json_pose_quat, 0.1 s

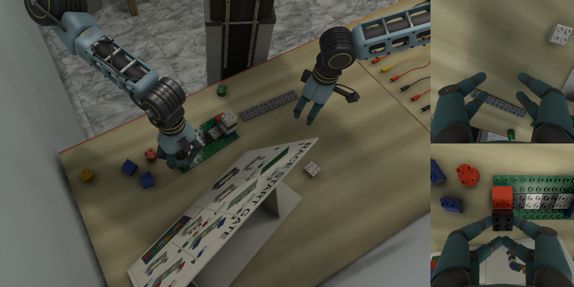R 354 -182 63, 9 9 -99, -56 83 3, 24, tips 19 -20 130, 19 21 131, -19 5 126, -19 -5 126. L 238 159 81, 0 0 -100, 79 -62 0, 50, tips 18 33 131, 19 -34 131, -19 -33 131, -19 33 131. Base. Camera 715 -125 792, -48 3 -88, 6 100 0
{"right": {"position": [0.354, -0.182, 0.063], "rotation": [0.056, -0.289, 0.955, 0.031], "gripper": 0.024, "thumb": [0.019, -0.020, 0.130], "index": [0.019, 0.021, 0.131], "middle": [-0.019, 0.005, 0.126], "ring": [-0.019, -0.005, 0.126]}, "left": {"position": [0.238, 0.159, 0.081], "rotation": [0.001, -0.899, -0.438, 0.002], "gripper": 0.050, "thumb": [0.018, 0.033, 0.131], "index": [0.019, -0.034, 0.131], "middle": [-0.019, -0.033, 0.131], "ring": [-0.019, 0.033, 0.131]}, "base": [0.000, 0.000, 0.000]}

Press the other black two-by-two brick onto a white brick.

{"right": {"position": [0.353, -0.181, 0.058], "rotation": [0.059, -0.288, 0.955, 0.033], "gripper": 0.010, "thumb": [0.019, -0.012, 0.127], "index": [0.019, 0.010, 0.126], "middle": [-0.019, -0.001, 0.122], "ring": [-0.019, 0.001, 0.122]}, "left": {"position": [0.239, 0.159, 0.081], "middle": [-0.019, -0.032, 0.131]}}
